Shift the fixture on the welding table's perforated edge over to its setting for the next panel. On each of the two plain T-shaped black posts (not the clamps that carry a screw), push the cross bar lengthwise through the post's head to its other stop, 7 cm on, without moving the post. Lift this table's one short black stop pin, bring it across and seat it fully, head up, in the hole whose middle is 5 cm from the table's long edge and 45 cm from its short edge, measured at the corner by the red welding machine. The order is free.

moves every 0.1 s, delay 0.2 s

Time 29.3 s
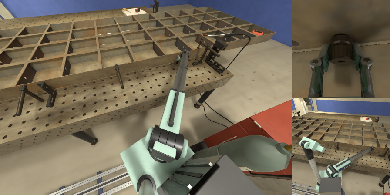C555 R601698538490585551402500480039e599647486

R514455478500502500500
R525464462500505500500
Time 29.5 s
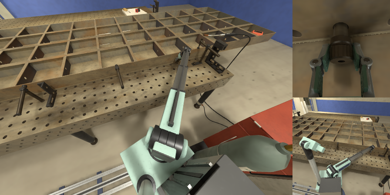C555 R602691538490585551402500480039e599642485

R534479447500508500500
R540489439501510500500
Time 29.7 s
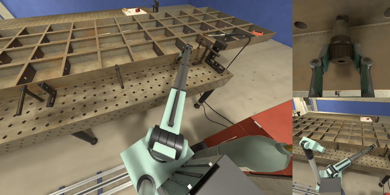C555 R604684535490585551402500481039e600635484

R543495435500511500500
R543497434500511500500
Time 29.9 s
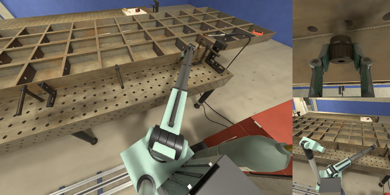C555 R609681527492585551401500486039e603632477

R543499434500511500500
R543499434500511500500
